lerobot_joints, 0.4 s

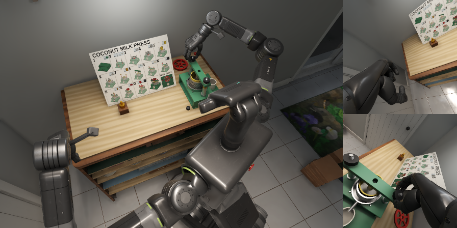R joints 120 69 -106 83 128 -80 -55, 457 -371 210, 0 -1 -100, 36 93 -1, 27, tips 14 26 124, 24 67 125, 6 68 125, -10 41 66, -21 39 59. L joints 117 80 -70 112 97 -95 24, 373 369 321, -1 0 -100, -98 18 1, 21, tips 17 -22 107, 17 -72 108, 6 -43 74, -10 -40 66, -22 -39 60. Torso joints 295. Base. Camera -56 354 977, 37 -41 -83, -73 -69 1
{"right_j1.pos": 120.5, "right_j2.pos": 69.1, "right_j3.pos": -106.3, "right_j4.pos": 83.2, "right_j5.pos": 128.5, "right_j6.pos": -80.2, "right_j7.pos": -55.2, "right_grip.pos": 28, "right_thumb_x.pos": 14.3, "right_thumb_y.pos": 25.8, "right_thumb_z.pos": 123.9, "right_index_x.pos": 24.4, "right_index_y.pos": 67.0, "right_index_z.pos": 125.2, "right_middle_x.pos": 6.4, "right_middle_y.pos": 68.1, "right_middle_z.pos": 125.3, "right_ring_x.pos": -9.8, "right_ring_y.pos": 40.5, "right_ring_z.pos": 65.6, "right_little_x.pos": -21.3, "right_little_y.pos": 38.8, "right_little_z.pos": 59.0, "left_j1.pos": 116.5, "left_j2.pos": 79.8, "left_j3.pos": -69.6, "left_j4.pos": 111.8, "left_j5.pos": 96.7, "left_j6.pos": -95.5, "left_j7.pos": 23.9, "left_grip.pos": 21, "left_thumb_x.pos": 16.6, "left_thumb_y.pos": -21.9, "left_thumb_z.pos": 106.8, "left_index_x.pos": 16.7, "left_index_y.pos": -71.7, "left_index_z.pos": 107.8, "left_middle_x.pos": 6.2, "left_middle_y.pos": -43.3, "left_middle_z.pos": 74.0, "left_ring_x.pos": -10.0, "left_ring_y.pos": -39.8, "left_ring_z.pos": 65.9, "left_little_x.pos": -21.6, "left_little_y.pos": -38.6, "left_little_z.pos": 59.8, "t1.pos": 295.2, "forward.pos": 0.0, "left.pos": 0.0, "turn_left.pos": 0.0}

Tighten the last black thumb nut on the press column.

{"right_j1.pos": 128.4, "right_j2.pos": 77.7, "right_j3.pos": -109.7, "right_j4.pos": 104.7, "right_j5.pos": 98.2, "right_j6.pos": -66.6, "right_j7.pos": 5.0, "right_grip.pos": 10, "right_thumb_x.pos": 17.7, "right_thumb_y.pos": 51.9, "right_thumb_z.pos": 115.0, "right_index_x.pos": 21.5, "right_index_y.pos": 51.4, "right_index_z.pos": 120.3, "right_middle_x.pos": 5.4, "right_middle_y.pos": 54.5, "right_middle_z.pos": 119.6, "right_ring_x.pos": -9.8, "right_ring_y.pos": 40.4, "right_ring_z.pos": 60.4, "right_little_x.pos": -20.2, "right_little_y.pos": 39.3, "right_little_z.pos": 55.4, "left_j1.pos": 116.5, "left_j2.pos": 79.8, "left_j3.pos": -69.6, "left_j4.pos": 111.9, "left_j5.pos": 96.6, "left_j6.pos": -95.4, "left_j7.pos": 23.9, "left_grip.pos": 22, "left_thumb_x.pos": 16.6, "left_thumb_y.pos": -22.0, "left_thumb_z.pos": 106.8, "left_index_x.pos": 17.0, "left_index_y.pos": -72.0, "left_index_z.pos": 107.9, "left_middle_x.pos": 6.3, "left_middle_y.pos": -43.3, "left_middle_z.pos": 74.1, "left_ring_x.pos": -10.1, "left_ring_y.pos": -39.8, "left_ring_z.pos": 65.8, "left_little_x.pos": -21.3, "left_little_y.pos": -38.6, "left_little_z.pos": 59.9, "t1.pos": 295.4, "forward.pos": 0.0, "left.pos": 0.0, "turn_left.pos": 0.0}
